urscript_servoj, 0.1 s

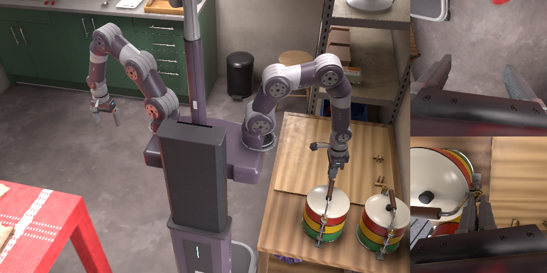R joints 78 18 46 105 -2 11 3, 122 -479 215, 0 -1 -100, 98 18 0, 9. L joints 72 28 21 107 0 24 -72, 173 528 267, 0 0 -100, 0 100 0, 94. Torso joints 882. Base. Camera -1029 -344 1396, 71 24 -67, 28 -96 -5
servoj([1.3563, 0.3084, 0.8000, 1.8285, -0.0263, 0.1965, 0.0611]) # right
rq_move(231) # right
servoj([1.2502, 0.4845, 0.3709, 1.8697, -0.0012, 0.4177, -1.2491]) # left
rq_move(0) # left
set_torso([0.882])
set_base([0.000, 0.000, 0.0000])

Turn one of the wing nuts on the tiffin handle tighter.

servoj([1.3599, 0.3188, 0.8169, 1.8302, 0.0079, 0.1692, 0.3468]) # right
rq_move(229) # right
